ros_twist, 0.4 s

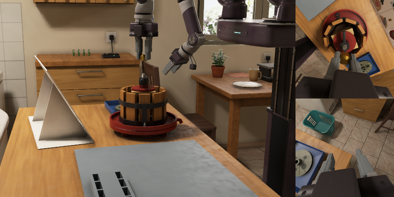R 248 -457 163, 40 -56 -73, -82 -58 0, 54. L 470 -42 288, 0 0 -100, 76 -65 0, 25. Base. Camera 782 1371 465, -22 -95 -23, -97 22 1

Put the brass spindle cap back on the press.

right_twist: {linear: {x: 0.000, y: -0.001, z: 0.000}, angular: {x: 0.00, y: 0.00, z: 0.00}}
right_gripper: {position: 0.054}
left_twist: {linear: {x: -0.002, y: -0.001, z: -0.037}, angular: {x: 0.00, y: 0.00, z: 0.01}}
left_gripper: {position: 0.016}
cmd_vel: {linear: {x: 0.000, y: 0.000}, angular: {z: 0.000}}
